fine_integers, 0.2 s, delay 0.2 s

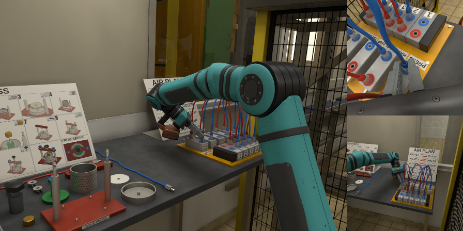R 665 -389 78, -62 -45 -65, -58 81 -2, 12. Base. Camera 70 540 402, 60 -76 -22, -78 -63 4
66494,-38921,7793,6925,-21910,3405,1165,0,0,0

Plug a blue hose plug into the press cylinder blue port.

66522,-38928,7841,6930,-21903,3387,2665,2,4,2
